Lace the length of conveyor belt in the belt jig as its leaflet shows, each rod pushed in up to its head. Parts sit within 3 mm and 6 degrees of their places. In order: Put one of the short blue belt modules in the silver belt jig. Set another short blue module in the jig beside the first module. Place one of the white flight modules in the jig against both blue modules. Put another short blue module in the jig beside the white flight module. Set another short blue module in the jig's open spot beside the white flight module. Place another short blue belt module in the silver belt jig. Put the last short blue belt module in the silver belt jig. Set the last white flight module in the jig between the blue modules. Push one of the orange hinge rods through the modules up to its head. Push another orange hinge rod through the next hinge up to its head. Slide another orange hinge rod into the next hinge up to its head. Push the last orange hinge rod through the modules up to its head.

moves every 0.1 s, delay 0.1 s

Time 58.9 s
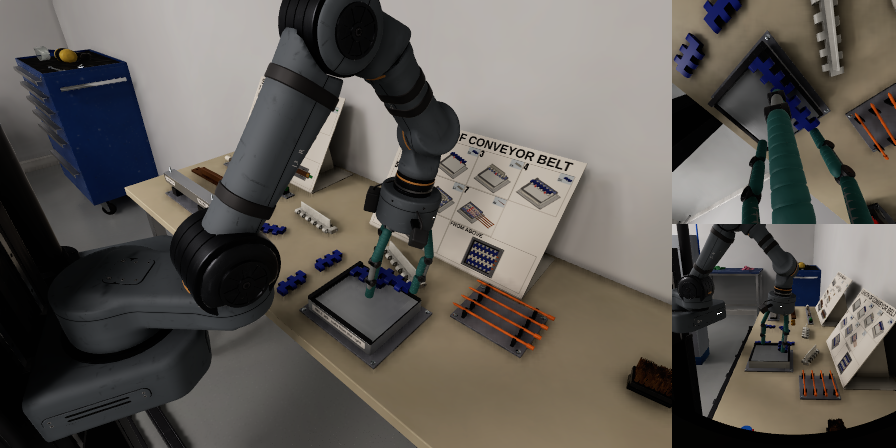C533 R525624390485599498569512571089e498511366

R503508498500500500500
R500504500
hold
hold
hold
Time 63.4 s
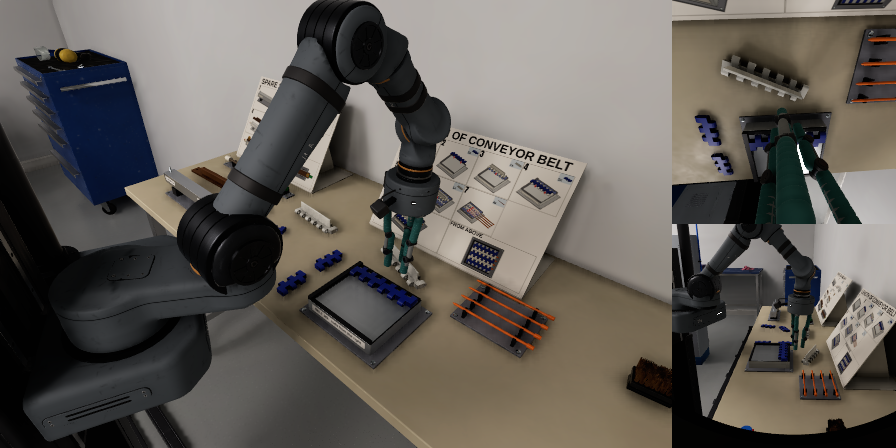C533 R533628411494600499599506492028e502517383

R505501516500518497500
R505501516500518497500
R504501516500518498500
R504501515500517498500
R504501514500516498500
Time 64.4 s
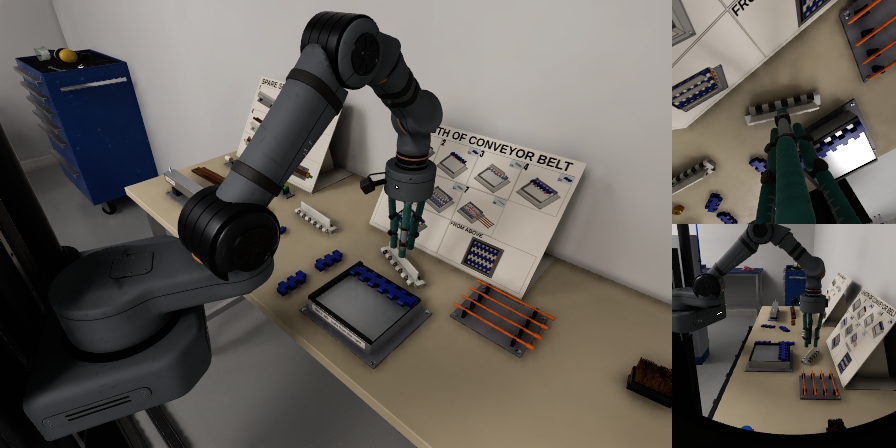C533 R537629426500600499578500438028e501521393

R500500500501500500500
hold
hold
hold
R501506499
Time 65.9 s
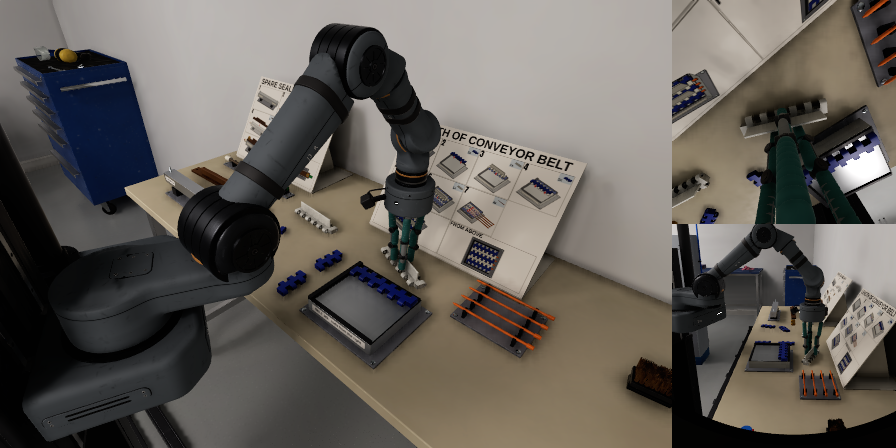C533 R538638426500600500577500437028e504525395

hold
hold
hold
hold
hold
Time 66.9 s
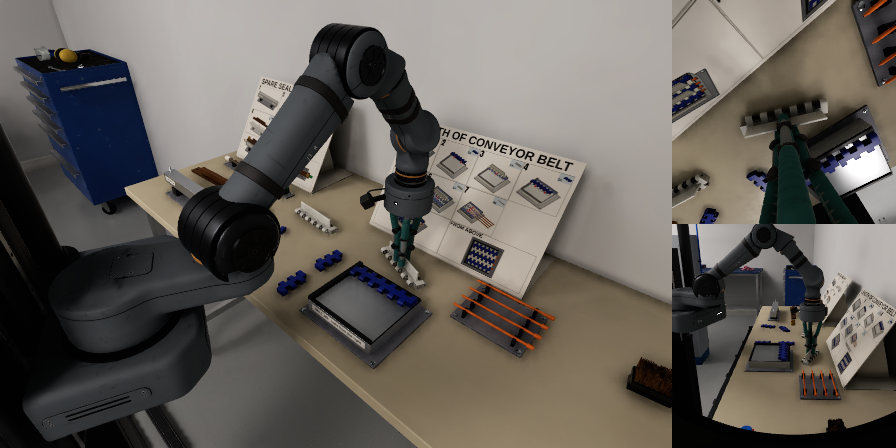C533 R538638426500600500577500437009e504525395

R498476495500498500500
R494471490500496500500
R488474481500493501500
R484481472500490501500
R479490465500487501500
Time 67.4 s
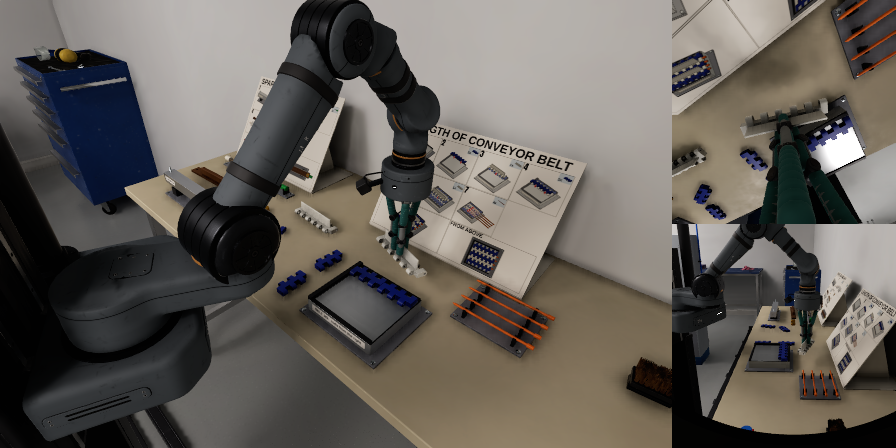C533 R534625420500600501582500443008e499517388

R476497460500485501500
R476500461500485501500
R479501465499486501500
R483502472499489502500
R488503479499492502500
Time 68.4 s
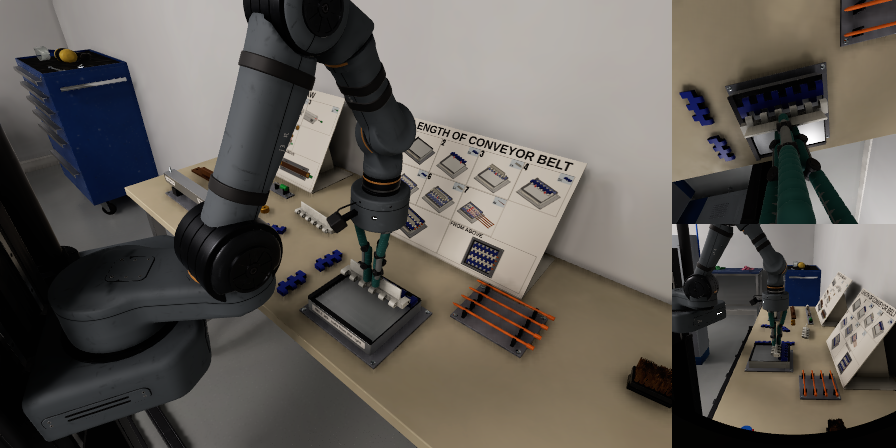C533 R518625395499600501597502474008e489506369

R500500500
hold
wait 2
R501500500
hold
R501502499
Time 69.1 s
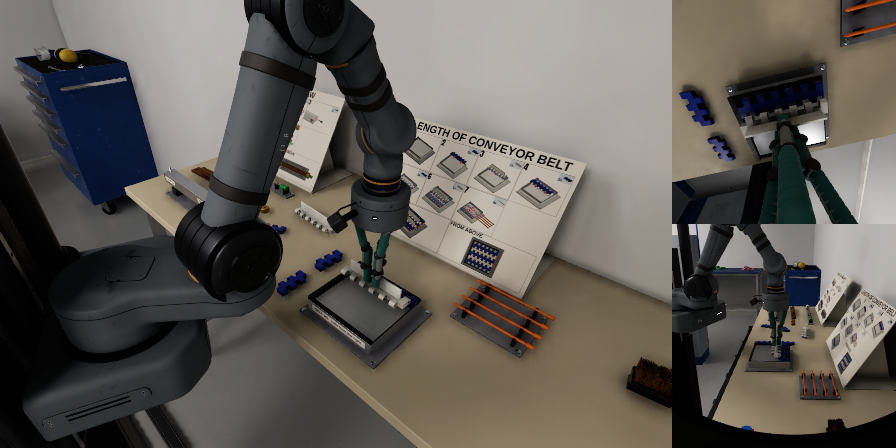C533 R519625395499600501597502474008e489506369

R501504500
R500505500
R500504500
R500504499500500499500
R500504500
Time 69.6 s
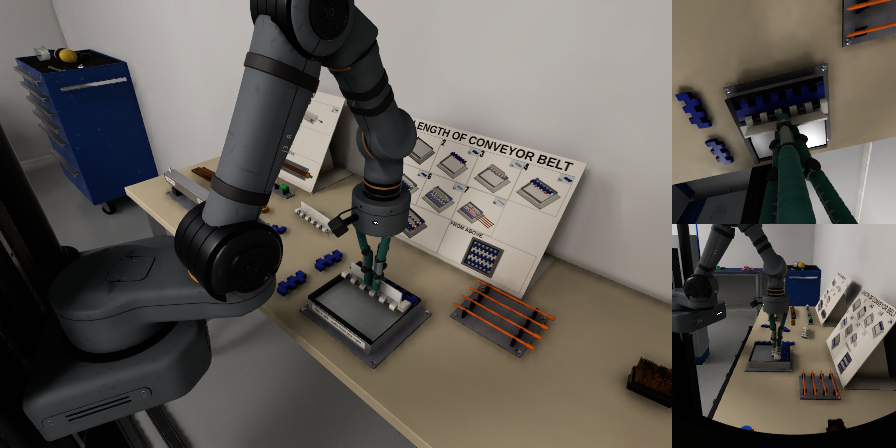C533 R519627395499600501596502474008e491507370

R499504501499500499500
R499503501
R499502501
R500501500
hold
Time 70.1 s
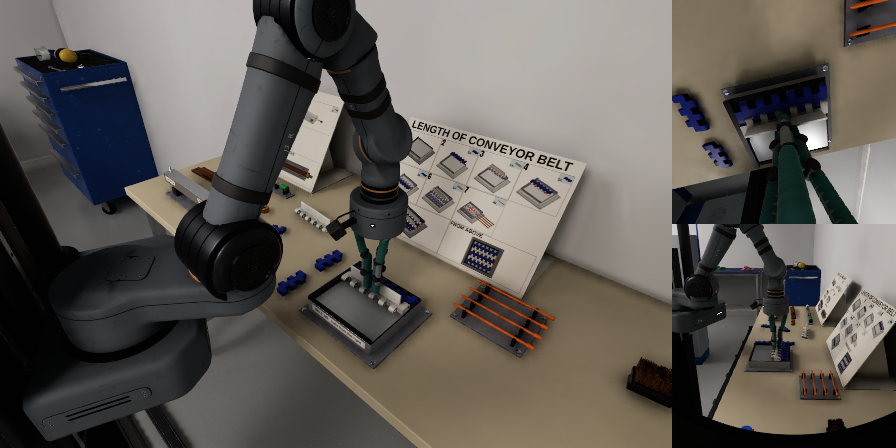C533 R519629395500600500596500474008e491508371

R500500500
hold
hold
R500500500500500499512
hold
R500500500500500500500
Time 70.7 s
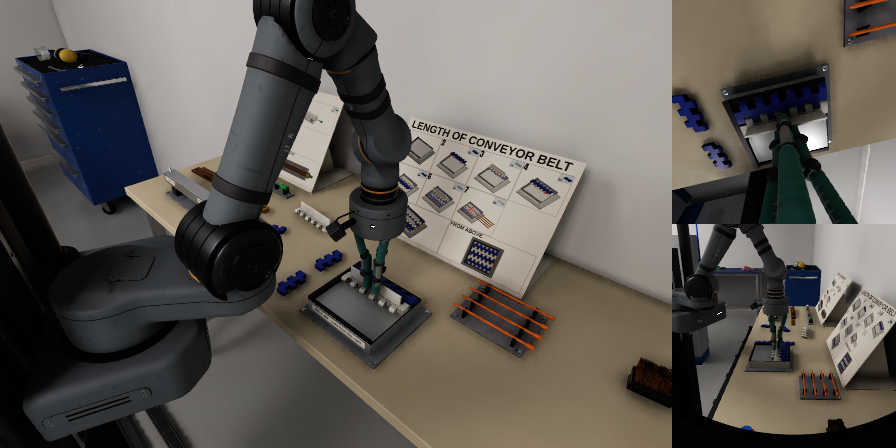C533 R519629395500600500596500474009e491508371

hold
hold
hold
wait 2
R500493500
R499485501
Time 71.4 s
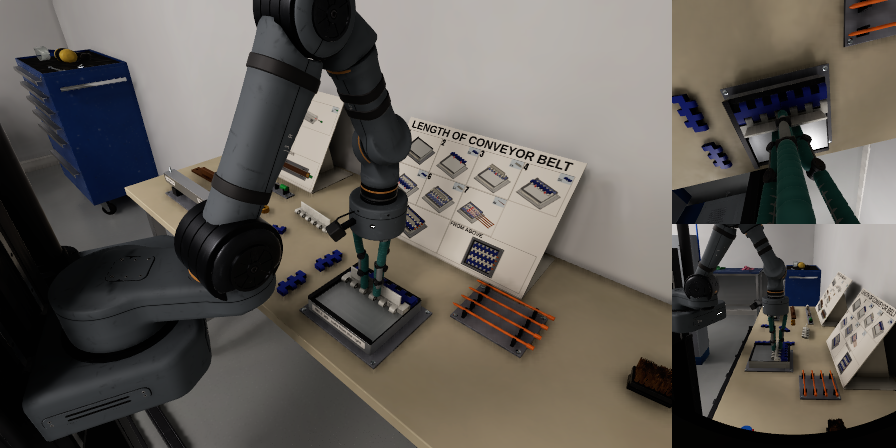C533 R519629395500600500596500474021e491508371

R497481504500502500500
R493481510500504501500
R485487522501509501500e490497502
R477494533502514502540e491499511
R473499539503517503540
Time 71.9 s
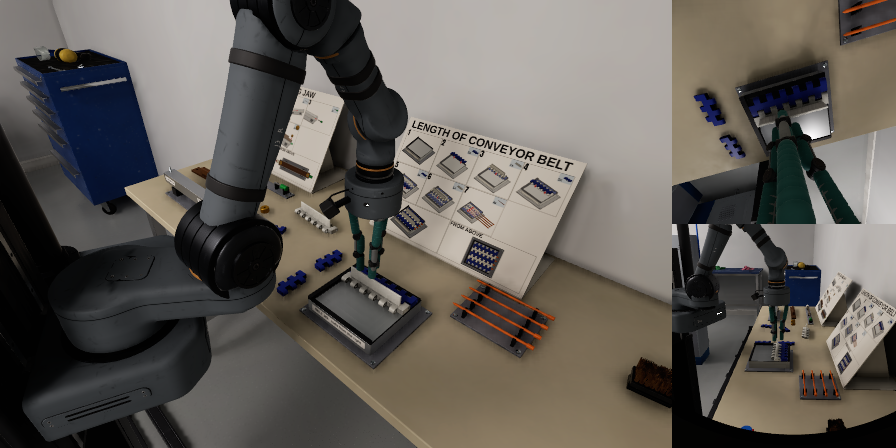C533 R515620401500600501594500467021e485505369

R471503543503519503540
R470505544503519503540
R470506544503518503540
R472509541503517503540
R474514538503516504540
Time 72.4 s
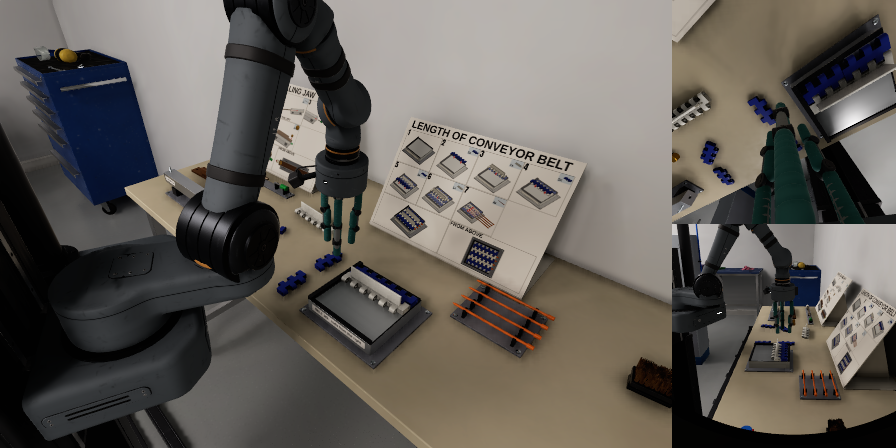C533 R500622424496600506577507437049e480506383

R481520528502512503540
R490523516502507502535
R496518507502503501500
R499511502501501500500
hold
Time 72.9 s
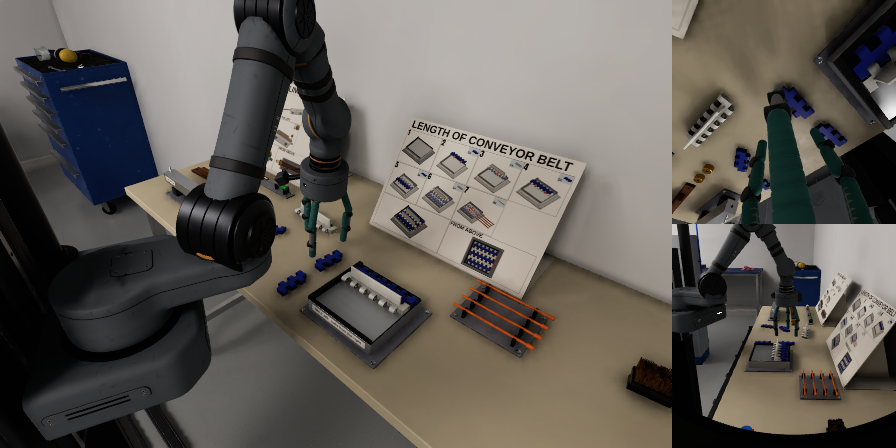C533 R491632437493599510563512424094e480511397

R500501500
hold
hold
hold
hold
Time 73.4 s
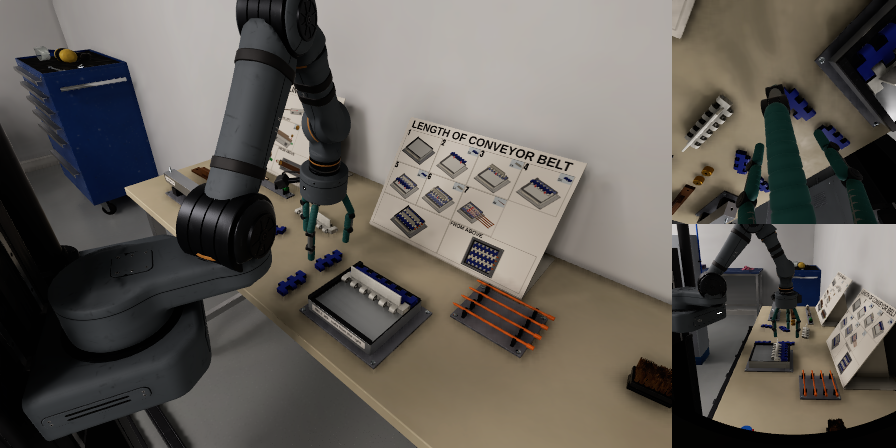C533 R491633437494599510563512423102e480512397

hold
R500505500
R500510500
R500514501
R500515501
R500512501
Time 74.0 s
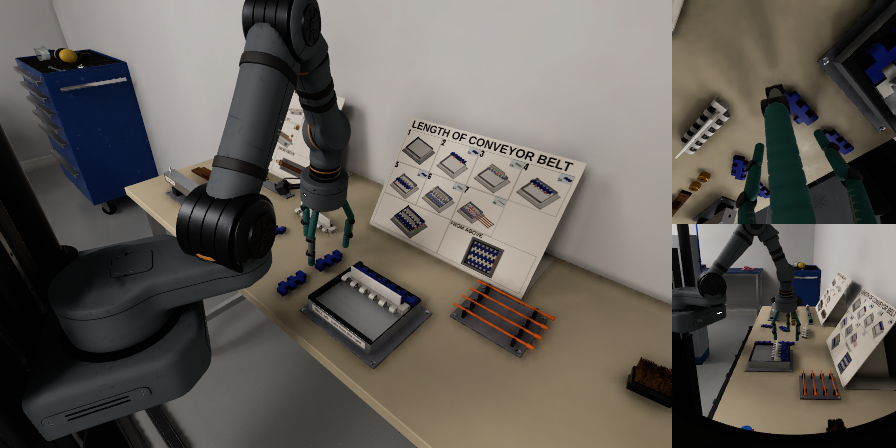C533 R491638438494599510563512423102e481514400

R500507500
hold
R499500500
hold
R500500500501500501484
R500500500
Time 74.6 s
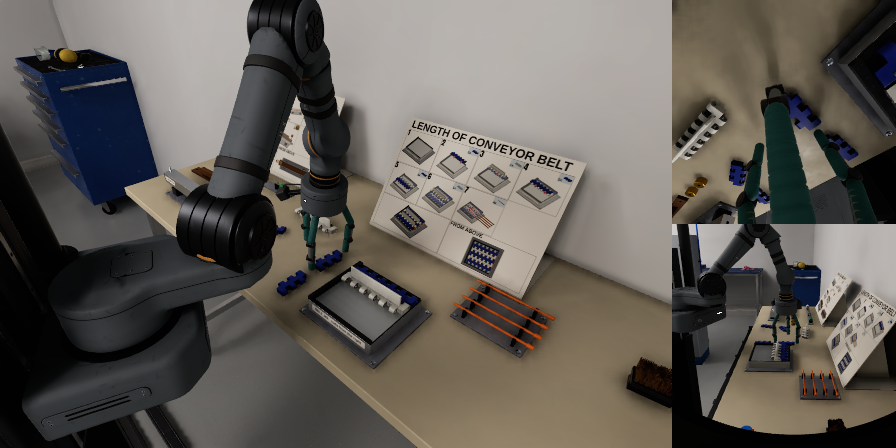C533 R491640438494599510563512423102e482516402

R500500500500500500500
hold
hold
hold
hold
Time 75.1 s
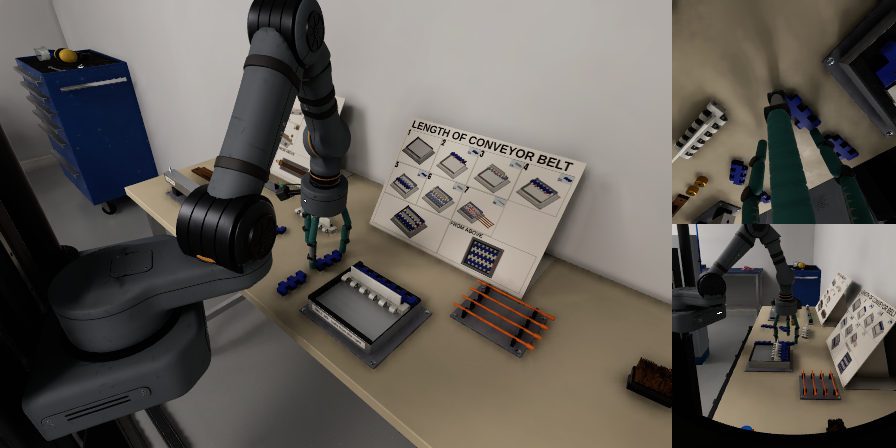C533 R491640438493599511563513424089e482516402

hold
R500493499500499500500
R501485498500498500500
R502480492500492500500
R504478487499486499500
R505480484499483499500
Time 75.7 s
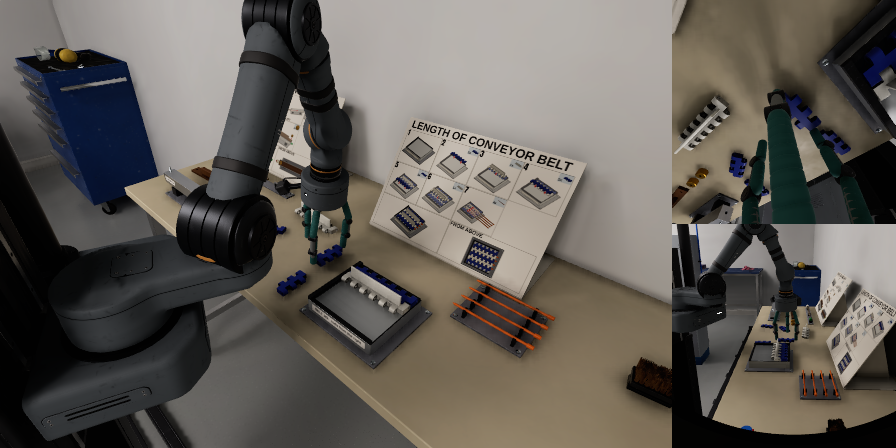C533 R491636437493599511565513425089e481513397

R505485483499482499500
R505488482499481499500
R505489482500482500500
R505490482500482500500
R506490482499481499500
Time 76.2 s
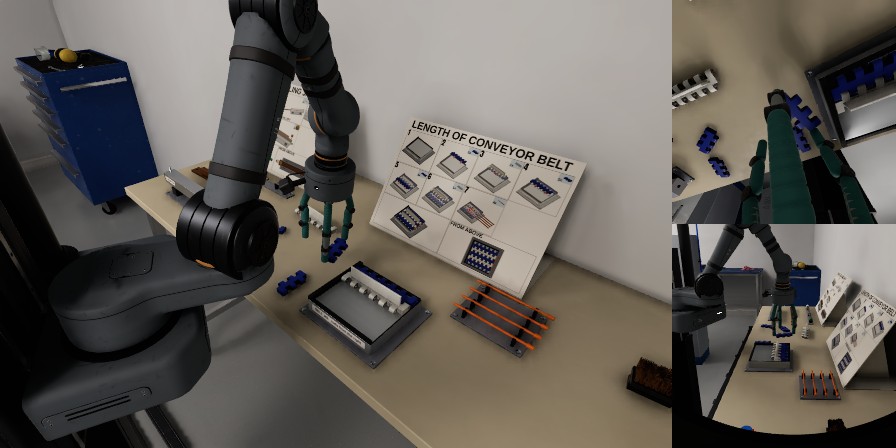C533 R494626428492599507587510451089e481508387

R506489483499481499500
R505489483499481500500
R505490483500481500500
R505490483500482500500
R505489482499482501500
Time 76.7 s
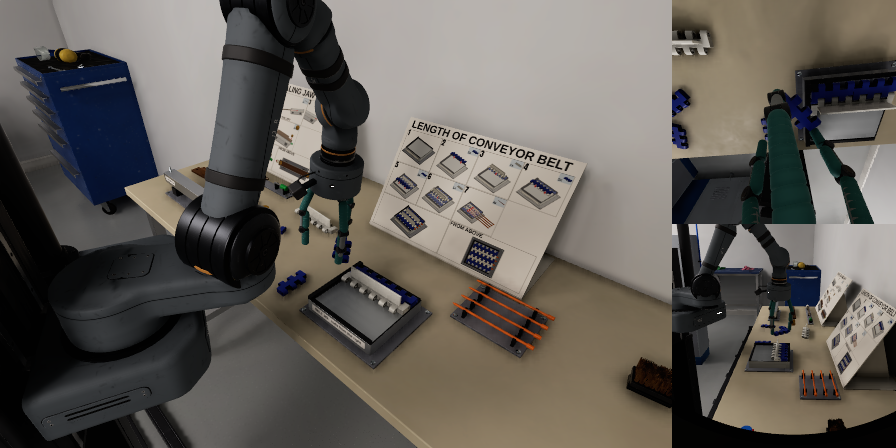C533 R497620417491599504599510489089e481505378

R505489483499481501500
R506490483500481500500
R505490482500482500500
R505489482500481501500
R505490483500481501500
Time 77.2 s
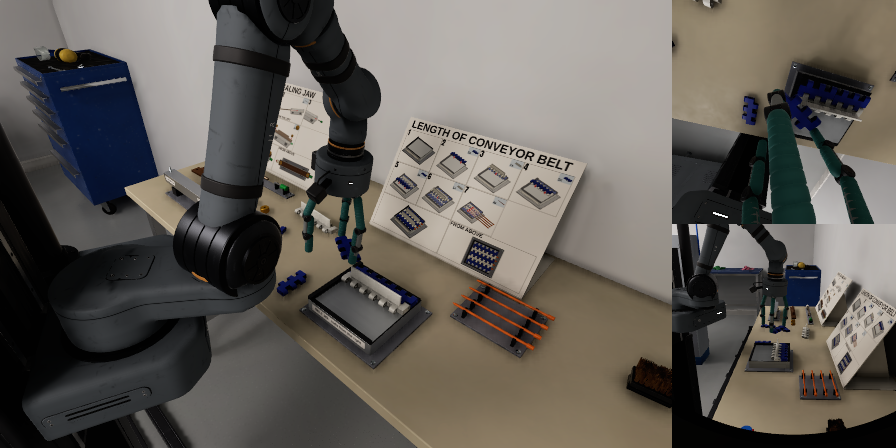C533 R499614407490599501596510525089e480503369

R505491483500481501500
R505492482499482501500
R505497483500482501500
R505505484500482501500
R504519486500485501500
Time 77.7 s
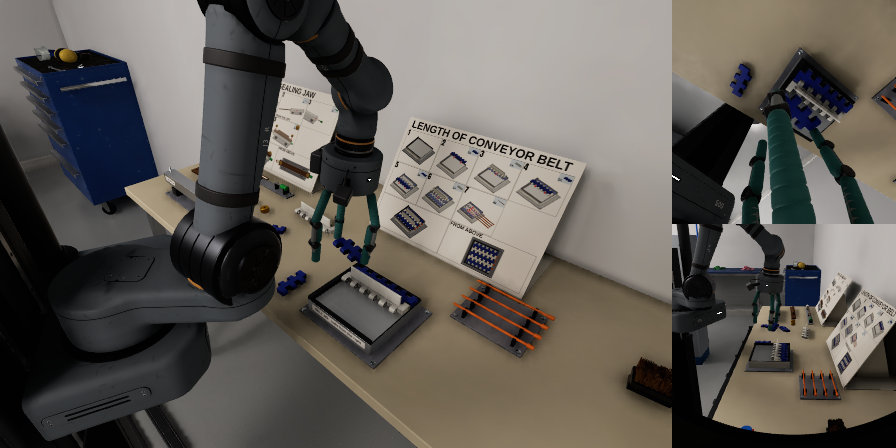C533 R502610398488599498581511557089e479502362

R503530490500489501500
R502533495
R501530499500498500500
R500521500
R500512500
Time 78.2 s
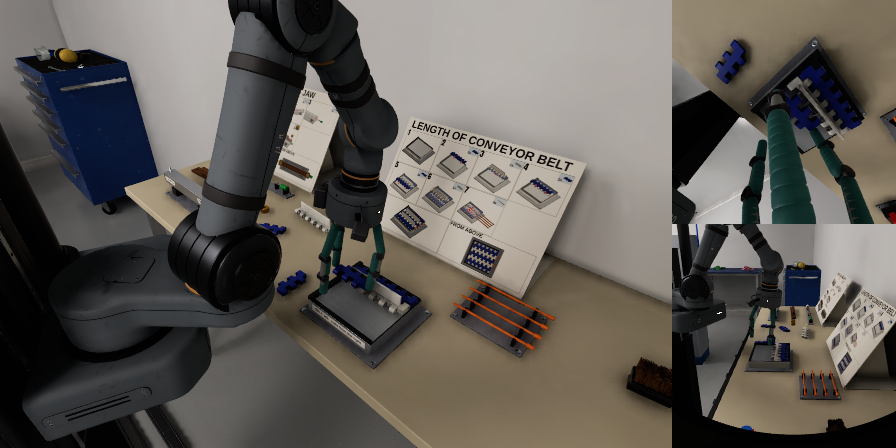C533 R503624393487599495570513571089e487506367

hold
hold
R500500500
hold
hold
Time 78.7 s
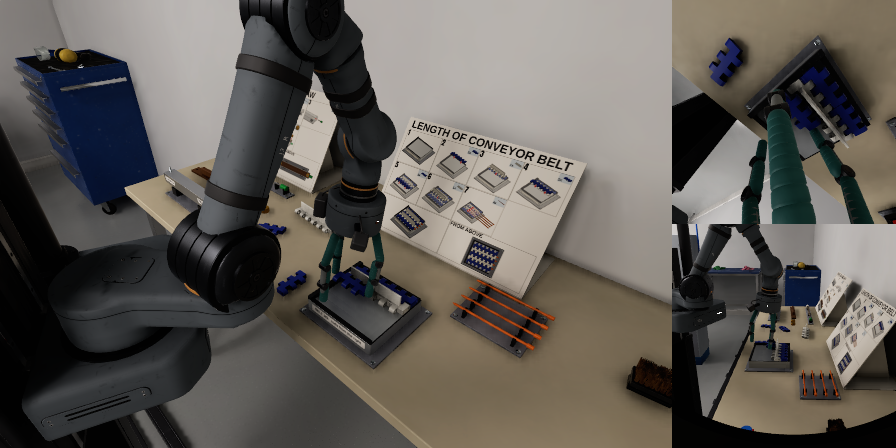C533 R503628393487599495570512571089e488507369

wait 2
R500500501
R500501502500501499500
R500503501
R500504500
R500504500
R501504500
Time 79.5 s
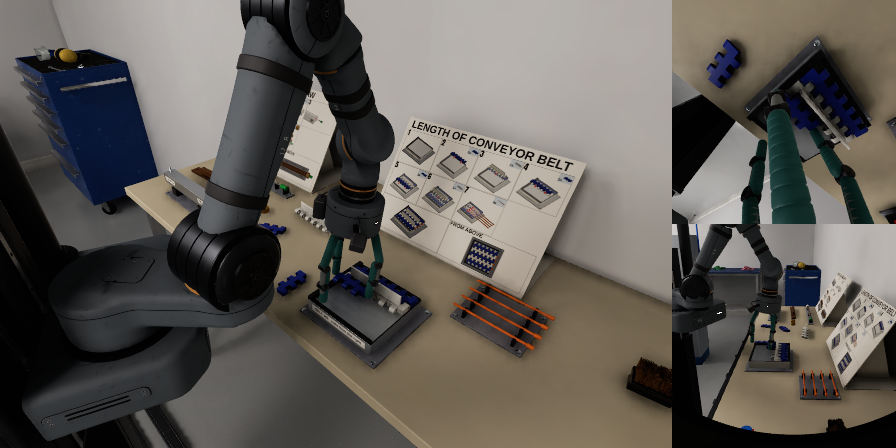C533 R503629393488599495570512570089e488508370

R500504500
R500503500
R500503500
R499503501
R499502501
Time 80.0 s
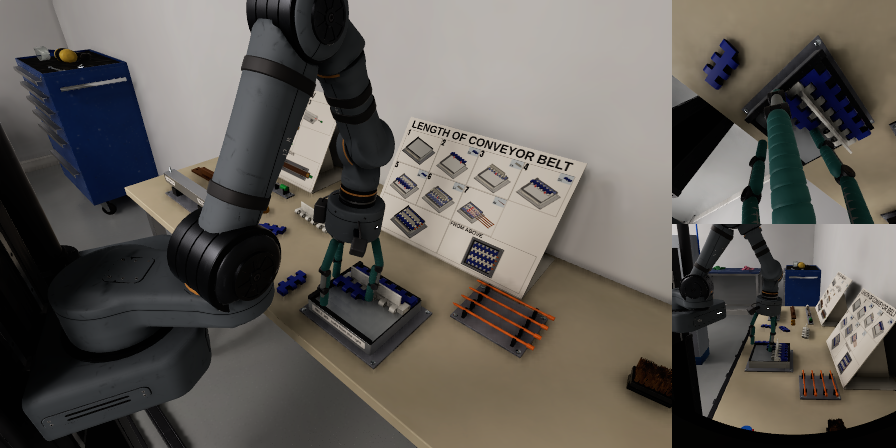C533 R504631393488599495570512570089e490509371

R500501500
R500501500
hold
hold
R500500500500500500507
hold
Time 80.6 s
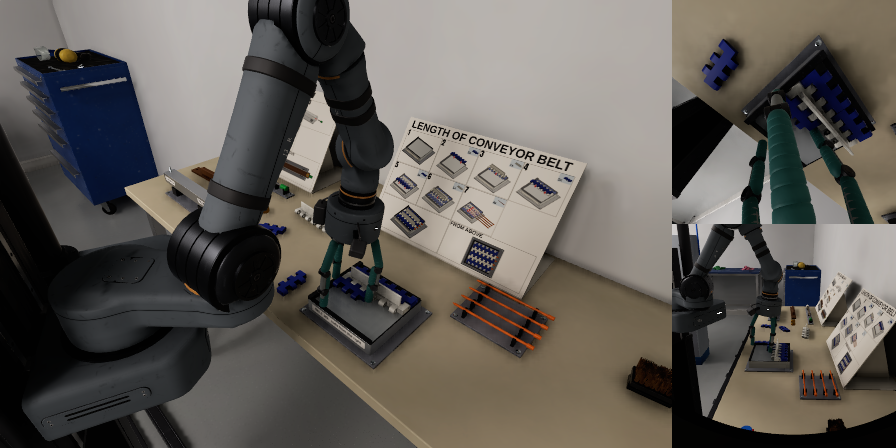C533 R503631393488599495570511570089e490509371

hold
hold
hold
hold
R500494500
R499486501
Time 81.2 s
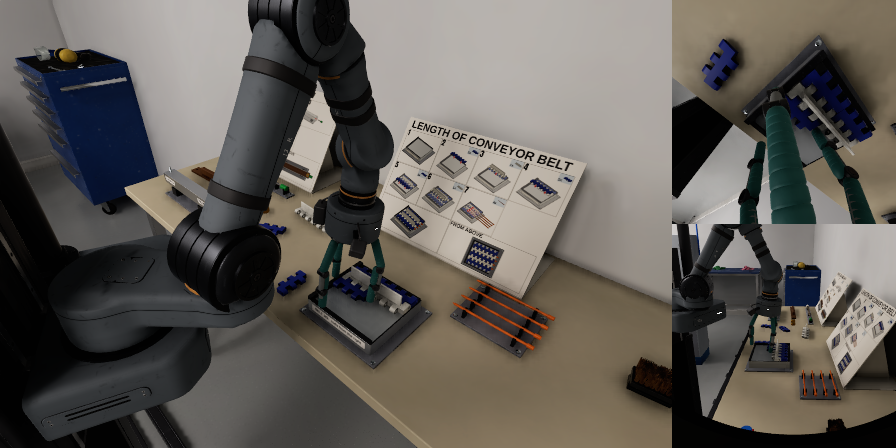C533 R503631393488599495570512570096e490509371

R496477505500499500500
R492473509500498500506
R486478518500496500500
R480487527499495500500
R474497534499493500500
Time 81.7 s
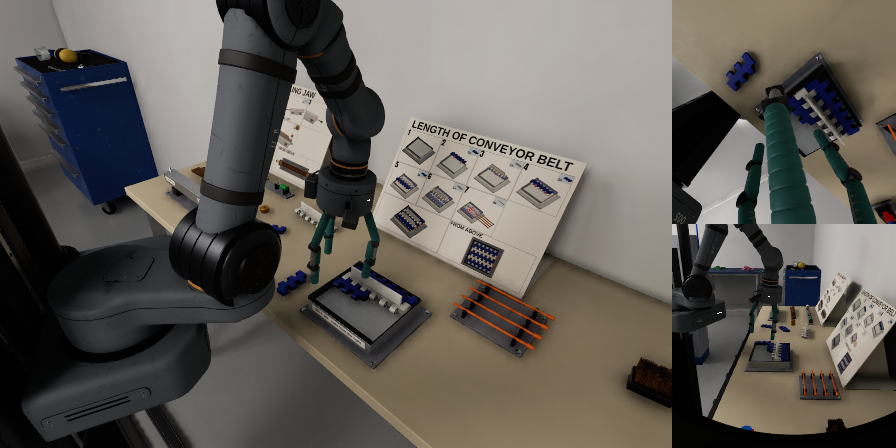C533 R500620398489599496568511572102e483504368

R471505538500492499500
R470509539500493499500
R470510539500493500500
R471510540500492500500
R470510540500492500500
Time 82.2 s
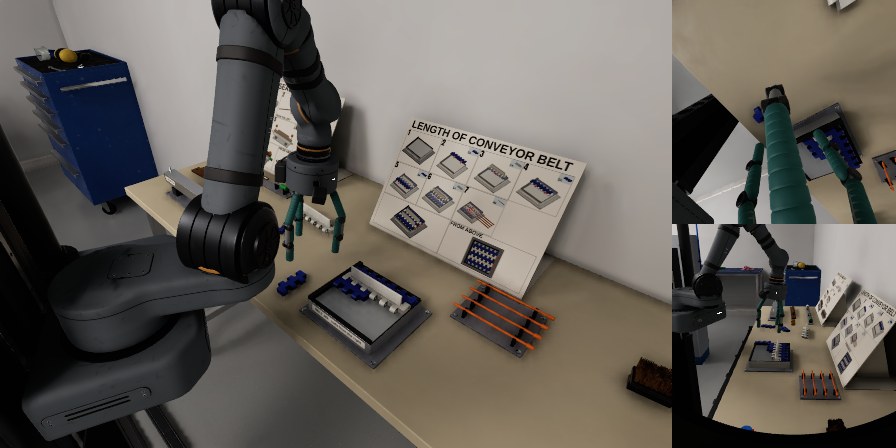C533 R485622419491599493558511580102e476507385

R470510540501493500500
R470509539501493500500
R470509539501492500500
R471510539500492500500
R472510538500493500500
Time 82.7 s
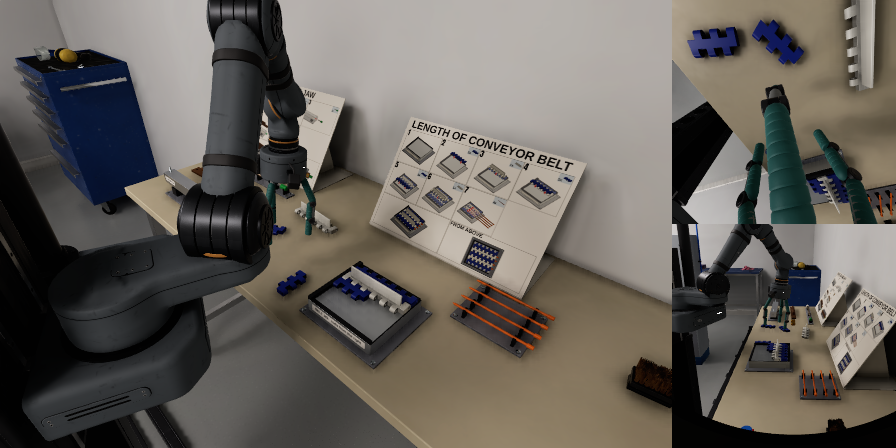C533 R467628443493599490544512589102e468513405

R473509535501494500500
R478507529501495500500
R484505522501496500500
R490503514501497500500
R495502507
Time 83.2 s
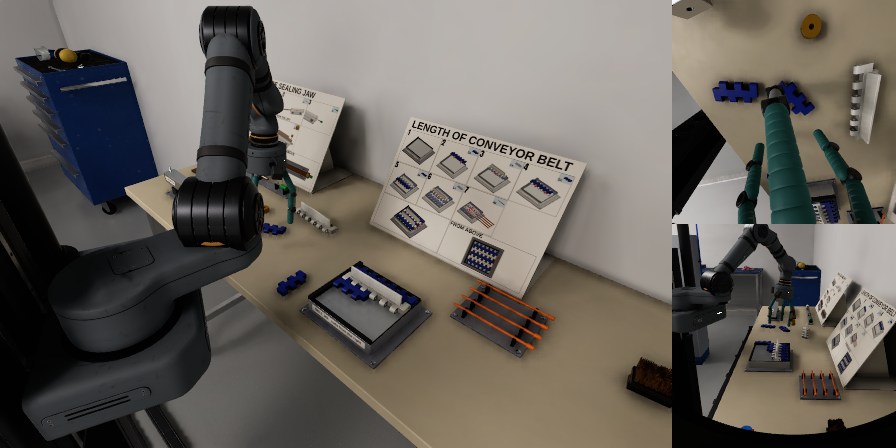C533 R455633459494599489535512593102e459521420

R498500502
hold
R500500500
hold
hold
R500500500
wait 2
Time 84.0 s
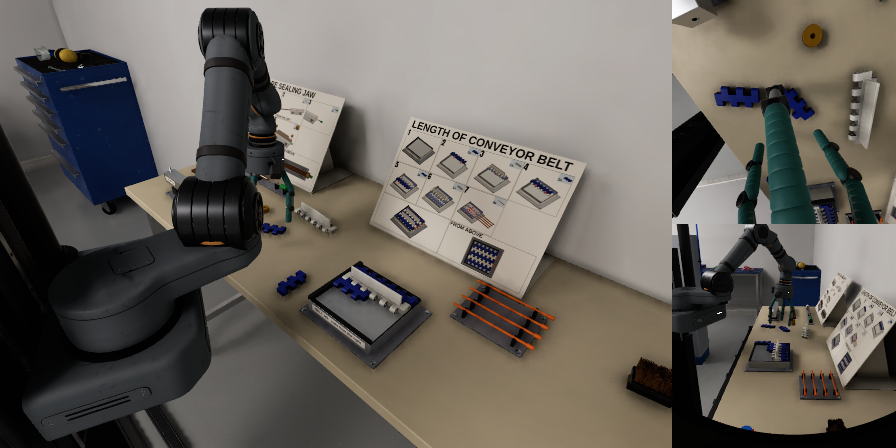C533 R454633460494599490534512593102e458522421

R499505500
R499510501
R499515501
R499516501
R499512500500499500500
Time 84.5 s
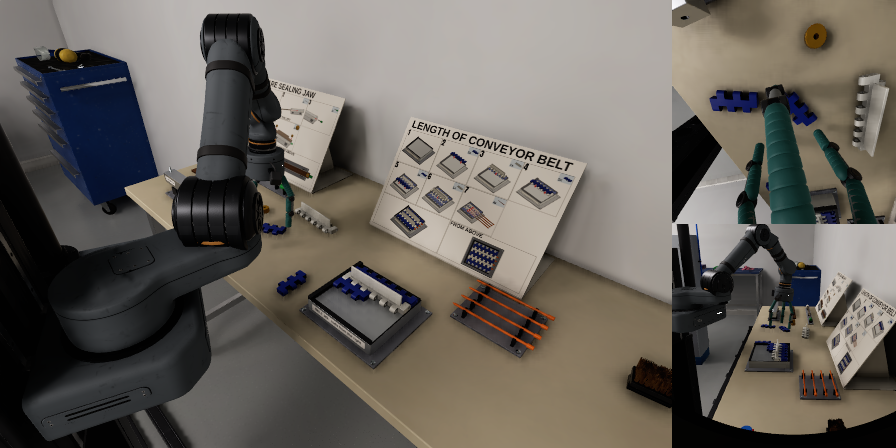C533 R454637461494599490534512593102e458524423

R500507500
R500503500500500500500
hold
hold
R500500500500500500484
hold
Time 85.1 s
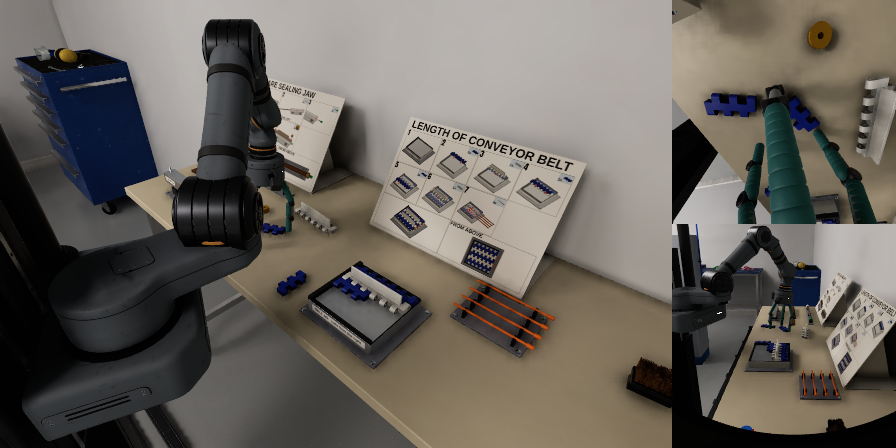C533 R454641461494599490534512593102e457526425

hold
hold
hold
hold
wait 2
R501495499
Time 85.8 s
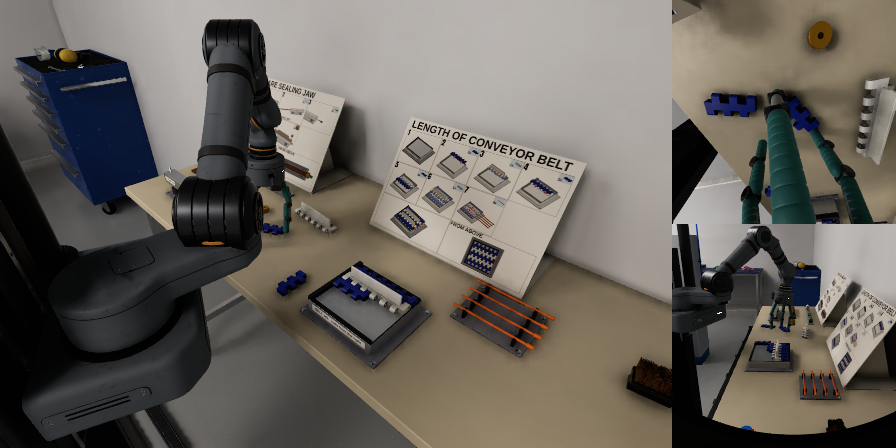C533 R454641461494599490534512593088e457526425

R502490497
R509487489500502500500
R517486479500504500500
R525485470501505501500
R530486463501505501500
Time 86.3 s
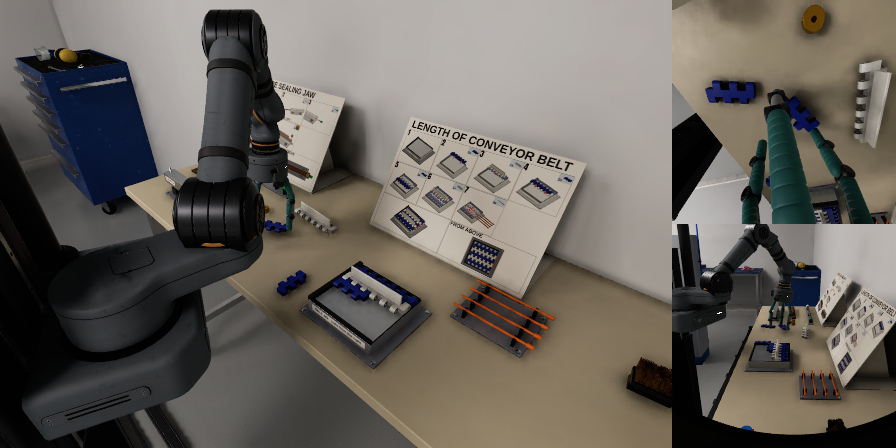C533 R457635456494599490537512592088e460521419

R532487461500506501500
R532488461500506501500
R531488462500506501500
R532488461500506501500
R532488461499506501500
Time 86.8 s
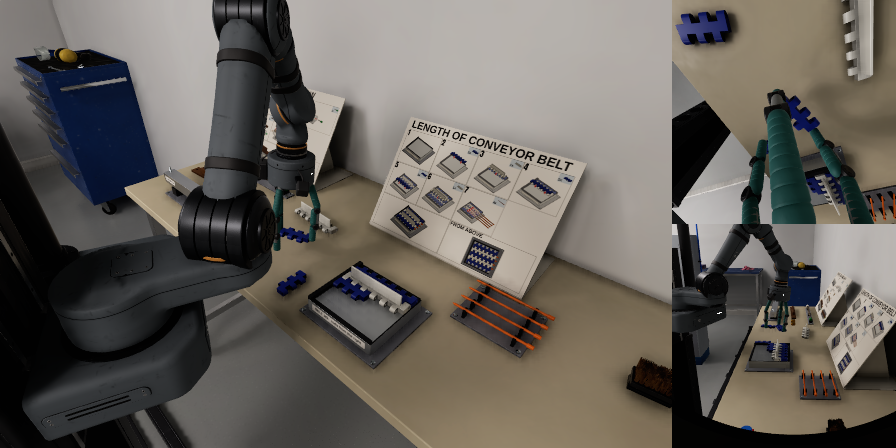C533 R474628435491599493546510588088e472511399

R532488461499506501500
R531489462500506500500
R531489462500506500500
R532488461500506501500
R532488462499506501500
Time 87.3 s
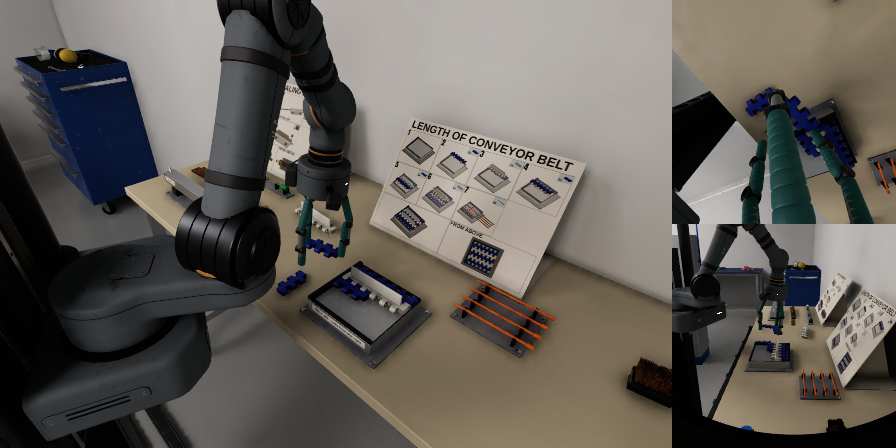C533 R491621413489599496556510582088e480506379

R532488462499506501500
R531489462500506501500
R531492463500506501500
R530496464499506501500
R525507471499505500500
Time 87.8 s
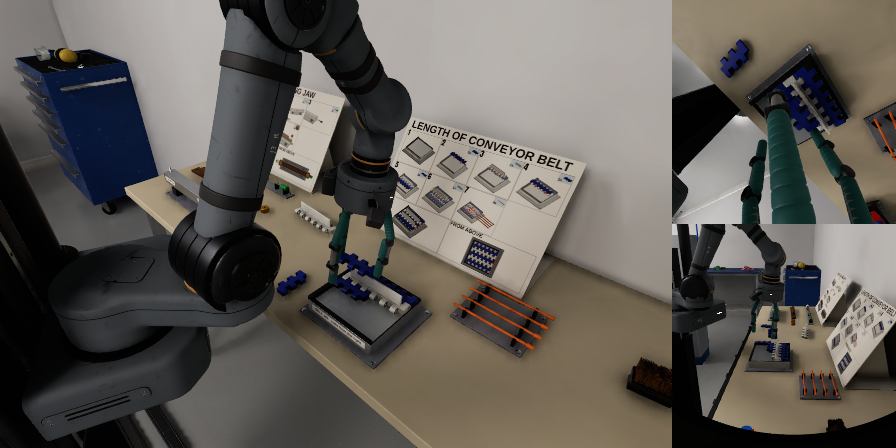C533 R509615391486599498565511575088e485504361

R518517479500503500500
R511523487500502500500
R505524494
R502519498
R500511500
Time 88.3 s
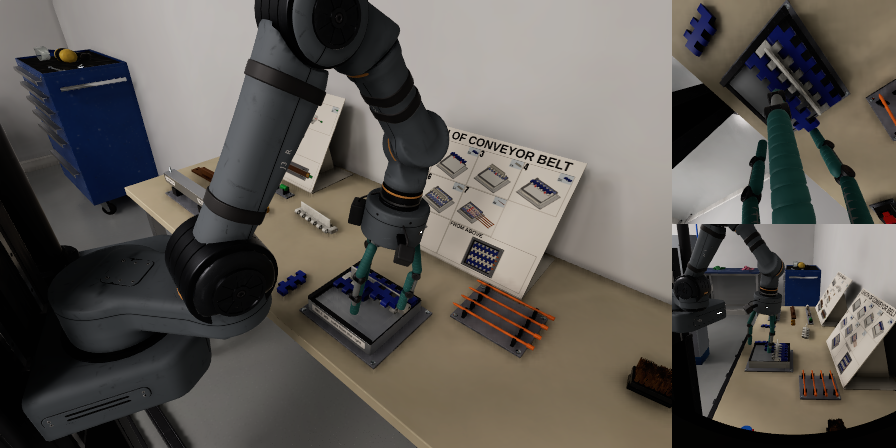C533 R517624380484599498569512571088e494508359

R500504500
hold
hold
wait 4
R501501500
R501501500499501499500
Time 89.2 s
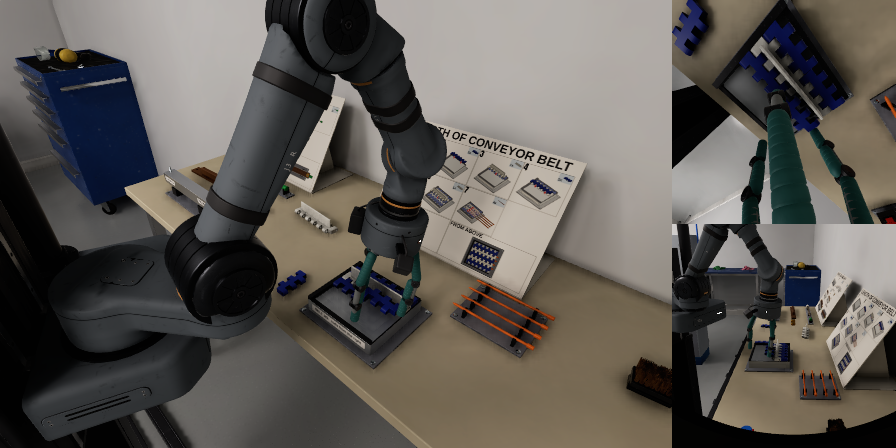C533 R518627380485599498569512571088e496509360

R501503500
R500504501500500500500
R500504500
R501504499
R500504499
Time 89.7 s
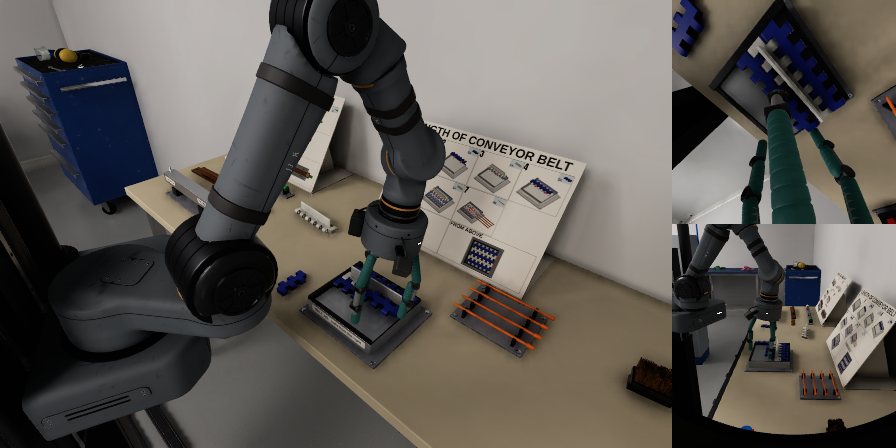C533 R518629380486599498570512571088e497509361

R500504500
R500503501
R499503501
R499502501
hold
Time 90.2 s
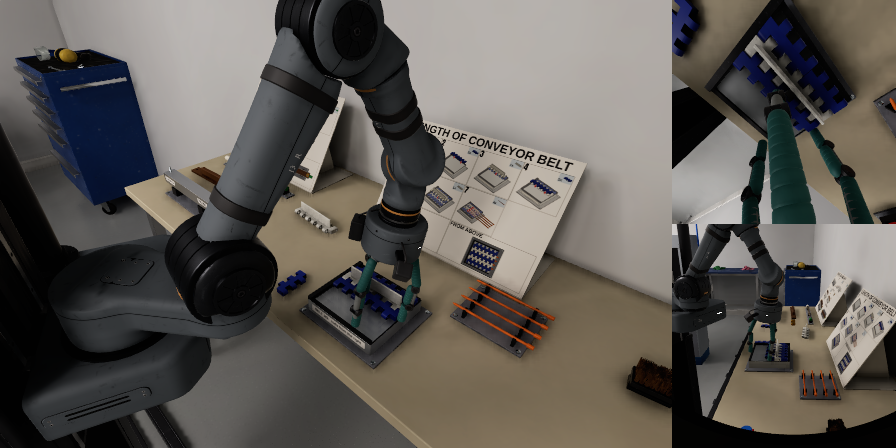C533 R518631380486599498570512571088e498510361

R500500500
hold
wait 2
R500500500500500500507
hold
hold
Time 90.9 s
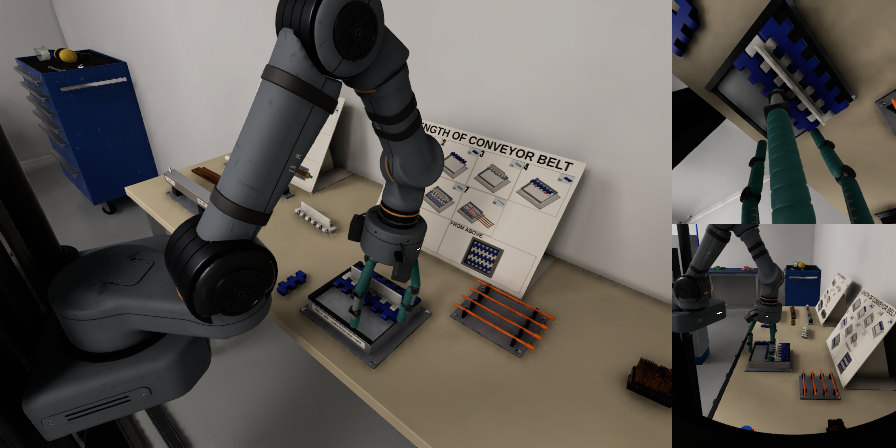C533 R518631380486599498570512571093e498510362

hold
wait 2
R500493500
R499485501
R495476504500498500500
R490471508500495499506
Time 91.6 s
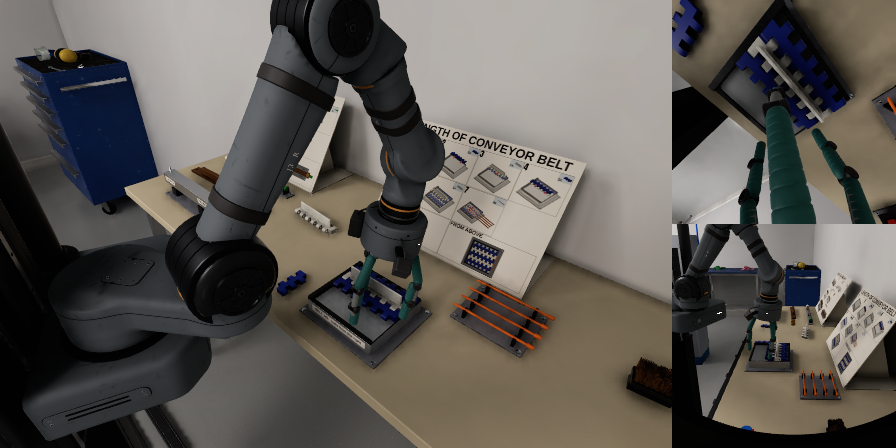C533 R518628380486599498570512571095e496509360

R481477516500492499500
R471487522500489499500
R465497528501486499500
R462505532501484499500
R460508533500484499500
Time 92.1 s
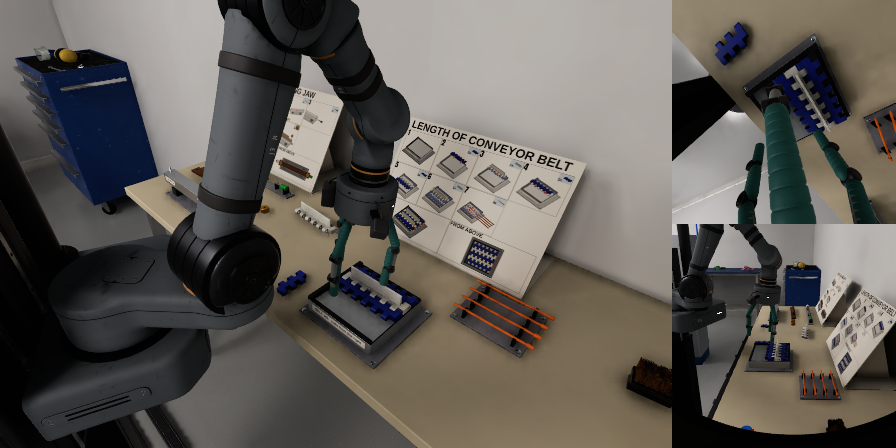C533 R508618389489599497559509580101e484503362

R460508533500484499500
R461508533501483499500
R461508532501483499500
R460508533500484500500
R460508533500484500500
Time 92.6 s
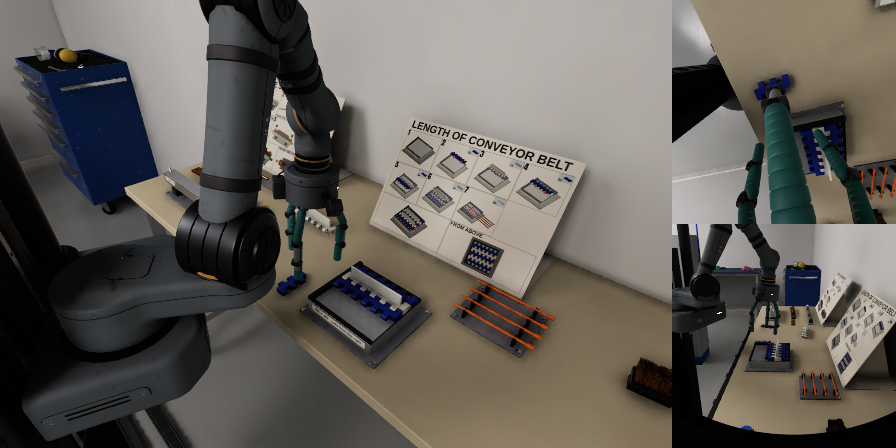C533 R486622408493600494531508595101e475504377

R461508534500484499500
R460508533500484499500
R460508533500484500500e478511529
R460508534500483500500
R461508533500483500500
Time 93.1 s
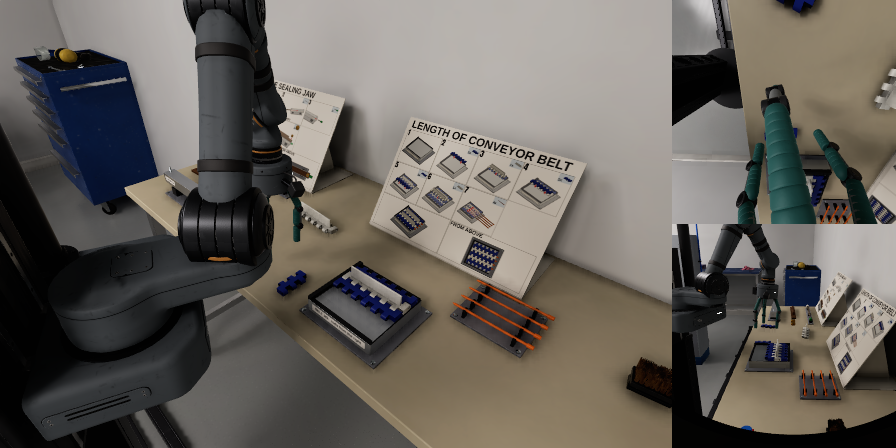C533 R464627426498600491501509600101e463508396

R461508533500484500500
R462507531500485500500
R465507529499486499500
R472506524500488499500
R479504518500491500500
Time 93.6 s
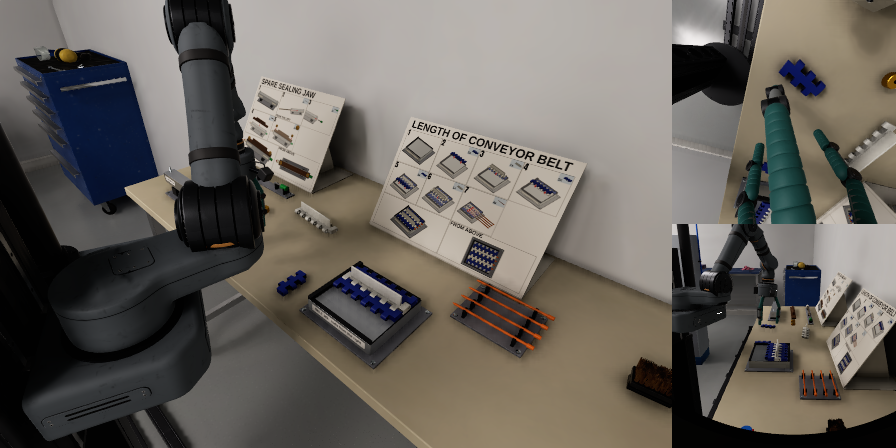C533 R441632446502599488468512594101e448516413

R487502511500495501500
R493501506501497501500
R498501503501499500500
hold
R500500500
